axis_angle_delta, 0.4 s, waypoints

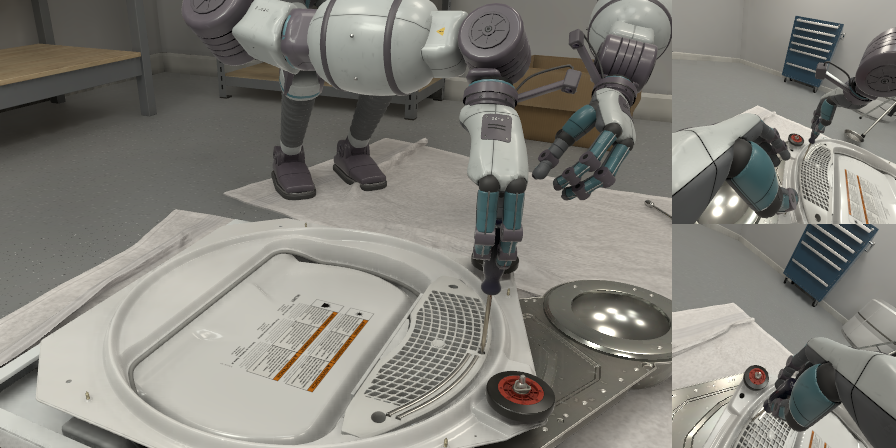R 961 -97 264, 0 -1 -100, 85 -53 0, 10, tips 28 43 152, 35 79 155, 8 67 151. L 825 96 285, -7 -71 -70, -100 9 0, 46, tips 21 -25 153, 34 -91 155, 9 -92 154. Camera 1542 -504 600, -86 30 -41, 33 94 0

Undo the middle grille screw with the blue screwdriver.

right position: -0.2 -0.1 -0.7; rotation: 0.04 0.16 0.99 2.9; gripper: 0.0; thumb: -1.3 1.9 -0.7; index: -0.4 -1.9 -0.7; middle: 0.1 0.2 0.2
left position: 0.0 0.0 -0.1; rotation: 0.13 0.99 0.03 0.1; gripper: 4.7; thumb: 0.0 0.1 0.0; index: 0.0 0.0 0.0; middle: 0.0 0.0 0.0
